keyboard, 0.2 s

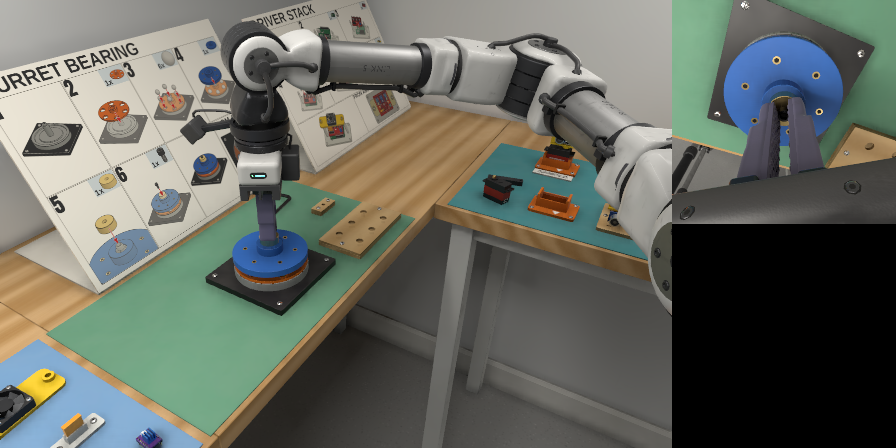R -91 377 588, -1 100 1, -4 -1 100, 9. Base. Camera 453, 0 53 85, 100 0 0

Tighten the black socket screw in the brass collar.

> w1 e12 x9
